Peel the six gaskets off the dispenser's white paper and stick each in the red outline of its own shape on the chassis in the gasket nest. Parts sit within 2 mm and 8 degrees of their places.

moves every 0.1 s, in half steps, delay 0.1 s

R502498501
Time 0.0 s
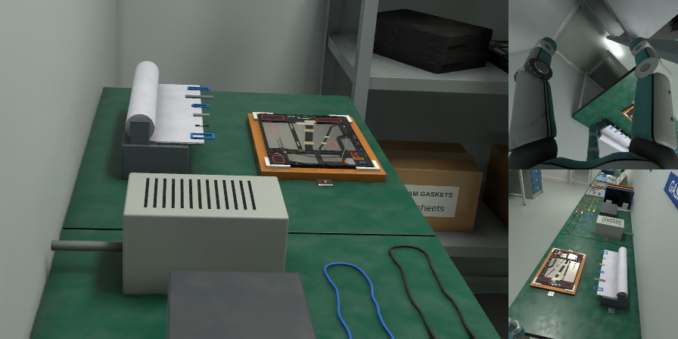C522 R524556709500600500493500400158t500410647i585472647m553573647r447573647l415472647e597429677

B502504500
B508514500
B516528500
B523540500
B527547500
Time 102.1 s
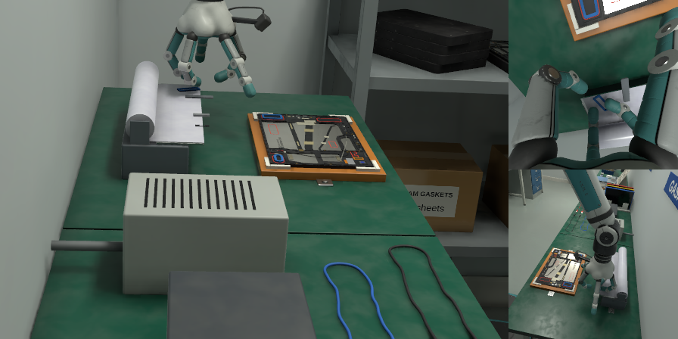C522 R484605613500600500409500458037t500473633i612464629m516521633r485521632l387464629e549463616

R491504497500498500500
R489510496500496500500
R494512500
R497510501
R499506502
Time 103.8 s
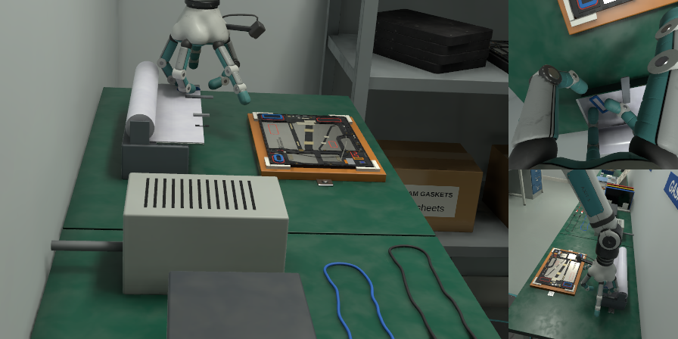C522 R481608613500600500410500456036t500474633i612464629m515521632r485521632l387464629e548468615

Rt500499500m500501500r501500500
Rt500500499i498501502m499499499r501499499l503501503
Rt500501498i494502505m498499498r502499498l506502505
Rt500503498m498497498r502497498
Ri494502505l506502505
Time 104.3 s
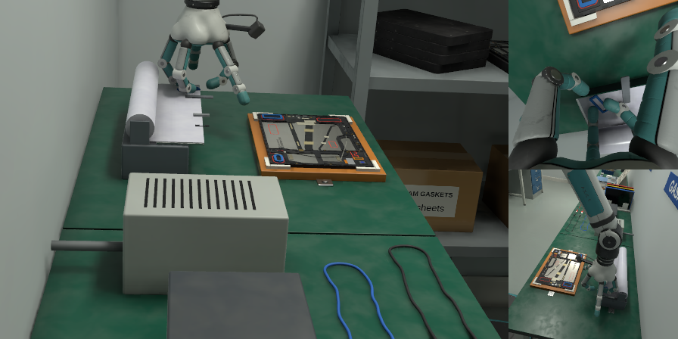C522 R481608613500600500410500456031t500477632i611464631m514519632r486519632l389464631e548468615

Ri494502505l506502505
Ri494502505l506502505
Ri494502504l506502504
Ri493502504l505501503
Ri495501503
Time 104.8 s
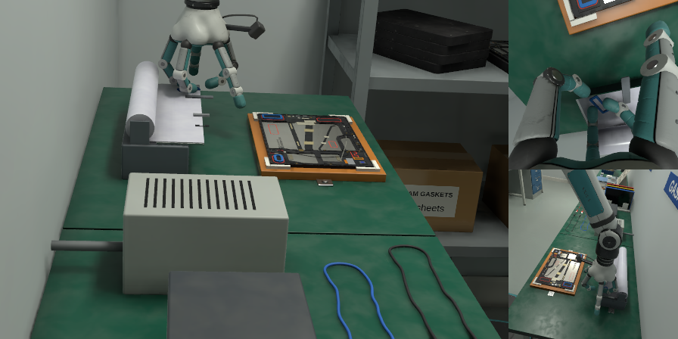C522 R481608613500600500410500456028t500479630i602467638m514518632r486518632l398467638e548468615

Ri494502503l505501503
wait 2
Rl503501501
hold
Rl502501501
hold
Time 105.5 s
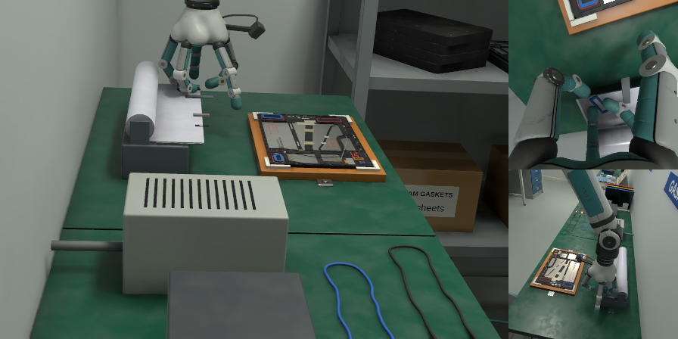C522 R481608613500600500410500456028t500479630i593470643m514518632r486518632l407470643e548468615

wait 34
Ri504498498l498499499
Rl497499498
Rl497499498
Ri504499498l497499498
Ri503499498l496499498
Rr501499499l496499498
Rl497499498
Ri502499498
hold
hold
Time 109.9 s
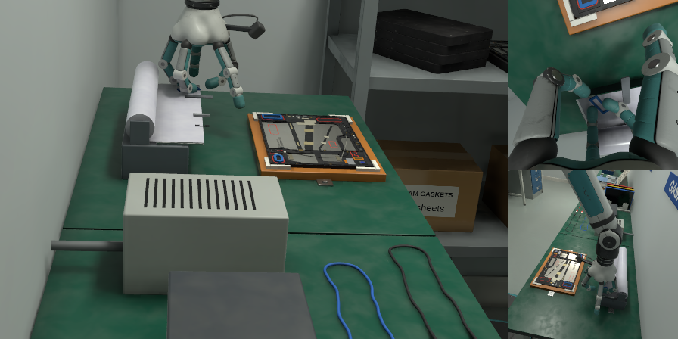C522 R481608613500600500410500456028t500479630i601467638m514517631r485517632l400468639e548468615

R504496501i511497491l489496491
R504492501
R501488503l490497491
R501486503
R502488501
R502488501
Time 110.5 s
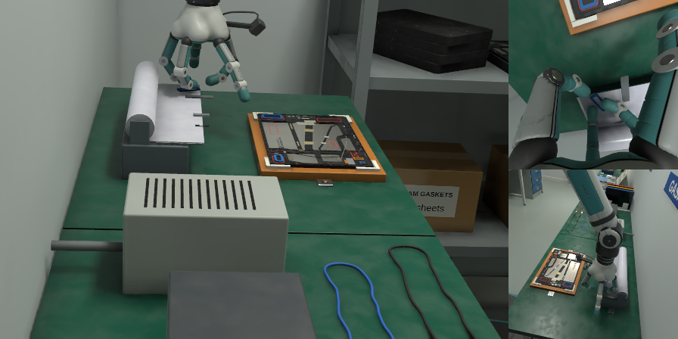C522 R482607613500600500410500456026t500479630i611464630m513517631r486517631l390464630e548466615

hold
hold
hold
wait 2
R504498501498506499500t500494502i502499500m503505502r498505502l498499499
R506498500498514499500t500490502m505508502r496508502
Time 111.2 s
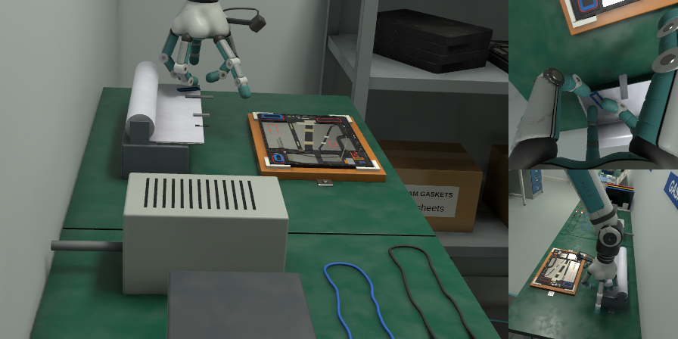C522 R482605613500600500410500456026t500479630i611464630m513516631r486517631l390465631e549465615

R506498500500518500500
R506498500500518500500l499500500
R506500500500518500500
R506500500500518500500
R507498498500518500500
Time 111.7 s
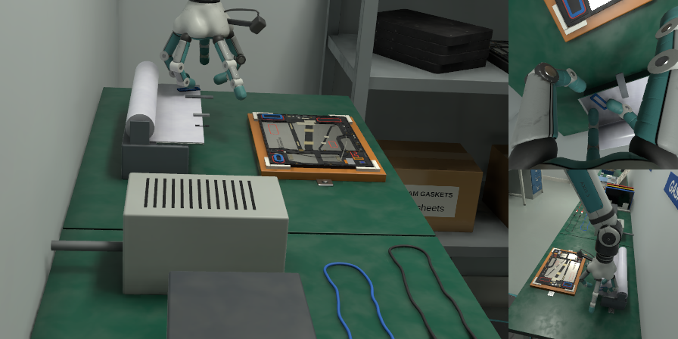C522 R483606612500600500404500471044t500469632i613463629m518524633r483524633l387463629e549465615

R507498498499518502500
R507500498499520502500
R506500500500518500500
R504502499500514500500
R504508499500510500500
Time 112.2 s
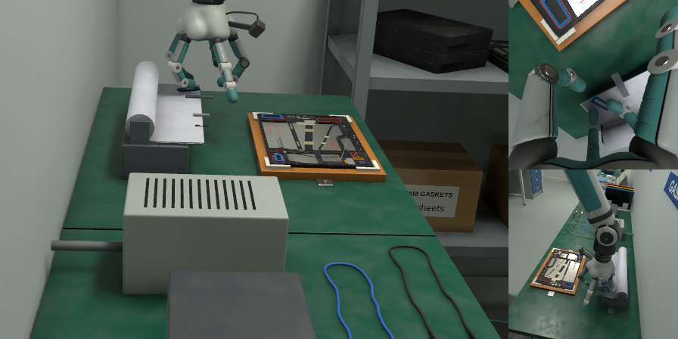C522 R484606611500600500401500488045t500469632i613463629m518524633r482525633l387464629e549464614

R504508501
R504506501500502500500
R501502503
hold
hold
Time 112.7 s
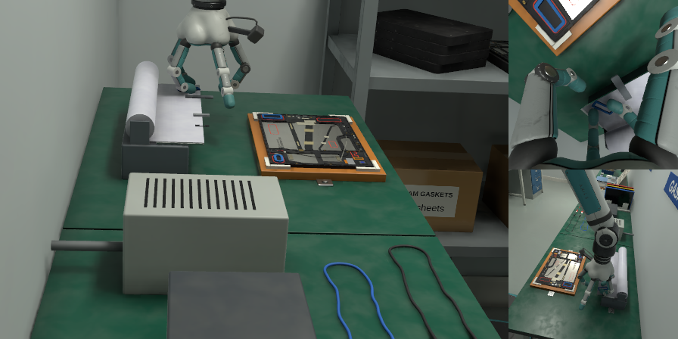C522 R484608611500600500400500493045t500469632i613463629m518524633r483524633l387464629e549466614

Rr499500500
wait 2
R504498499
R505498497
R504498495
R504498495
R506498496r501501500
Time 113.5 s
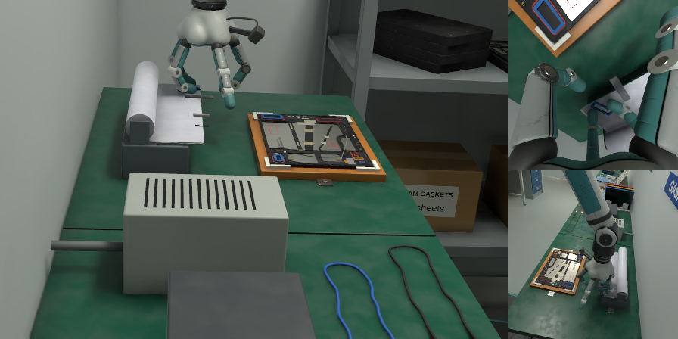C522 R485608610500600500400500492045t500469632i613463629m518524633r481524633l387464629e549466614

R506498496
Rr503500499
Rr505500499
Rr506499499
hold
Rr507499498
hold
Rr508499498
hold
Rr509498497
R503500497
R504500495r510498497
R504500493
R506500494
